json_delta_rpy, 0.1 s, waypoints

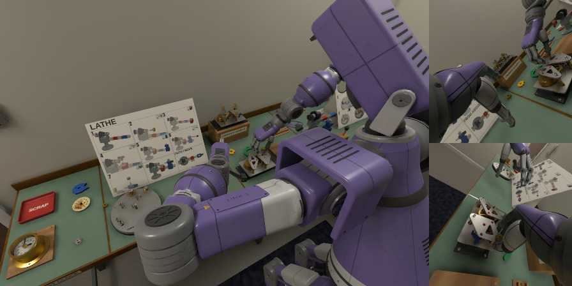R 433 4 64, 3 -1 -100, 22 98 -1, 24, tips 15 26 125, 24 65 125, 6 65 126, -10 41 66. L 418 217 117, 41 -19 -89, -74 49 -45, 96, tips 15 12 123, 24 -105 124, 6 -106 125, -10 -40 66. Base. Camera -74 507 713, 66 -34 -67, -46 -89 0

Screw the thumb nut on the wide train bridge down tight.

{"right": {"position": {"x": -4.6, "y": -5.7, "z": 11.3}, "rotation": {"roll": 0.5, "pitch": 2.1, "yaw": 46.4}, "grip": 0.10, "thumb": {"thumb_x": 0.5, "thumb_y": 3.3, "thumb_z": -0.5}, "index": {"index_x": -0.1, "index_y": -3.6, "index_z": -0.5}, "middle": {"middle_x": 0.0, "middle_y": -0.1, "middle_z": 0.0}, "ring": {"ring_x": 0.0, "ring_y": 0.3, "ring_z": -0.9}}, "left": {"position": {"x": 1.7, "y": -1.6, "z": 2.3}, "rotation": {"roll": 0.0, "pitch": -0.1, "yaw": 0.6}, "thumb": {"thumb_x": -0.1, "thumb_y": -0.3, "thumb_z": 0.1}, "index": {"index_x": -1.3, "index_y": -0.2, "index_z": -0.1}, "middle": {"middle_x": -0.6, "middle_y": 0.0, "middle_z": 0.0}, "ring": {"ring_x": 0.0, "ring_y": 0.0, "ring_z": -0.1}}, "base": {"forward": -0.1, "left": 0.0, "turn_left": 0.0}}
